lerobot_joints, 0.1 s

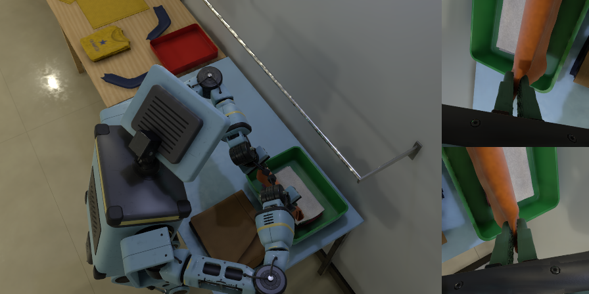R joints 111 35 -98 109 62 -69 -24, 549 -104 241, 50 14 -86, 83 22 51, 7. L joints 115 24 -102 113 62 -87 17, 497 85 238, 49 13 -86, -83 -22 -51, 7. Torso joints 467. Base. Camera 112 -726 1730, 14 53 -84, 96 -26 -1
{"right_j1.pos": 111.1, "right_j2.pos": 34.6, "right_j3.pos": -97.6, "right_j4.pos": 108.5, "right_j5.pos": 61.9, "right_j6.pos": -68.6, "right_j7.pos": -24.5, "right_grip.pos": 6, "left_j1.pos": 114.7, "left_j2.pos": 23.7, "left_j3.pos": -101.9, "left_j4.pos": 113.0, "left_j5.pos": 61.7, "left_j6.pos": -87.5, "left_j7.pos": 17.0, "left_grip.pos": 7, "t1.pos": 467.0, "forward.pos": 0.0, "left.pos": 0.0, "turn_left.pos": 0.0}

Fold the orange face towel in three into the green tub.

{"right_j1.pos": 109.7, "right_j2.pos": 32.3, "right_j3.pos": -99.5, "right_j4.pos": 103.9, "right_j5.pos": 55.2, "right_j6.pos": -63.4, "right_j7.pos": -23.0, "right_grip.pos": 5, "left_j1.pos": 114.4, "left_j2.pos": 23.3, "left_j3.pos": -105.2, "left_j4.pos": 109.5, "left_j5.pos": 55.5, "left_j6.pos": -84.9, "left_j7.pos": 16.2, "left_grip.pos": 5, "t1.pos": 467.9, "forward.pos": 0.0, "left.pos": 0.0, "turn_left.pos": 0.0}
